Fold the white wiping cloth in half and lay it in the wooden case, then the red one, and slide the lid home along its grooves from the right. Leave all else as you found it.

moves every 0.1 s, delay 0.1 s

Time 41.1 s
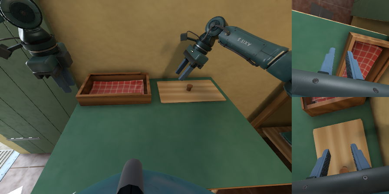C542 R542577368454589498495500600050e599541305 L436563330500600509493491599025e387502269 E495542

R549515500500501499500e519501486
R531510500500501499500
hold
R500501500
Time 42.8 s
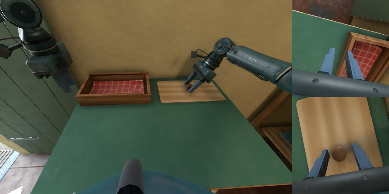C542 R553593367455589499498500600052e606547299 L436563330499600509493491599025e387502269 E495542

R500499500500500500460
R500500500500500500460
R500500500500500500463
hold
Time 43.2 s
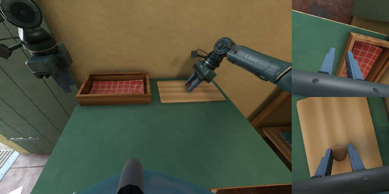C542 R553593367455589499498500600029e606547299 L436563330499600509493491599025e387502269 E495542

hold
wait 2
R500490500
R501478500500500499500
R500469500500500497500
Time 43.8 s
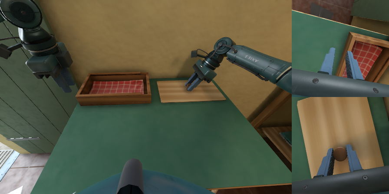C542 R553592367455589499498500600027e606546299 L436563330499600509493491599025e386502269 E495542

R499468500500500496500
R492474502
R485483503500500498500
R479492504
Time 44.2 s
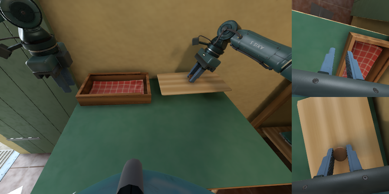C542 R552579368459591499498500600027e604541301 L436563330499600509493491599025e387502269 E495542

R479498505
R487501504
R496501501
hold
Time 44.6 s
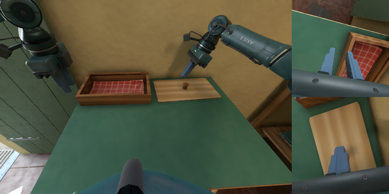C542 R544577370460592499498500600000e599539305 L436563330499600509493491599025e387502269 E495542

R501501500500500500540
R507509502500498503540
R515519502500495506540
R514517502500495505540
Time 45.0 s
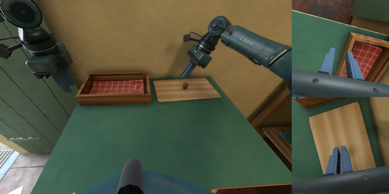C542 R545578370459591498496500600008e600540304 L436563330499600509493491599025e387502269 E495542

R506507501500498502535
R500500500
R500499500500500500500
hold
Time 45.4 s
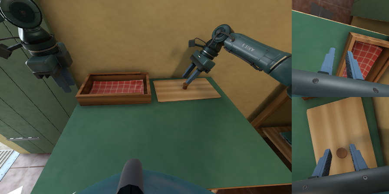C542 R549583370455589497492500600044e601543303 L436563330499600509493491599025e387502269 E495542

R500500500
hold
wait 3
R506508501
R510517501
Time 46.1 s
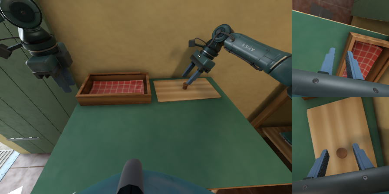C542 R549583370455589496492500600052e601543303 L436563330499600509493491599025e386502269 E495542

R504521500
R495519499
R492514499
R495509500
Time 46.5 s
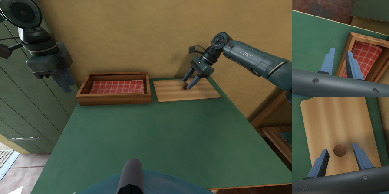C542 R550590370455589496492500600052e602546303 L436563330499600509493491599025e386502269 E495542

R498504500
hold
hold
R501500500500500500460
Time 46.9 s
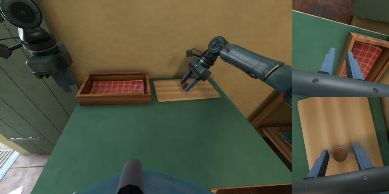C542 R549593370455589496492500600052e601547303 L436563330499600509493491599025e387502269 E495542

R500500500500500500460
R500500500500500500460
R500500500500500500460
hold
